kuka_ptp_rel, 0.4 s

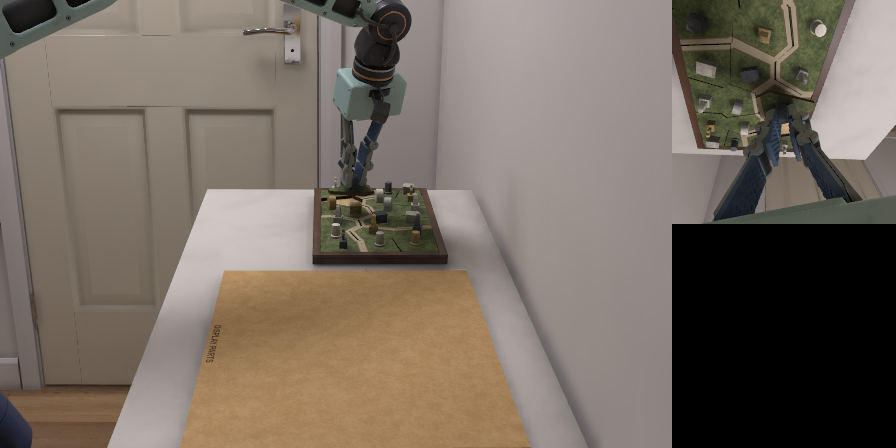R joints -23 62 -8 50 27 69 84, 639 306 96, -9 30 -95, -96 -26 0, 11. Torso joints 367. Base. Camera 360 -1094 553, 16 92 -36, 98 -17 1

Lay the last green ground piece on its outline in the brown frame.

PTP_REL {A1 -7.52, A2 3.35, A3 -3.31, A4 -3.65, A5 2.10, A6 -5.79, A7 22.36}
GRIP(8.5)
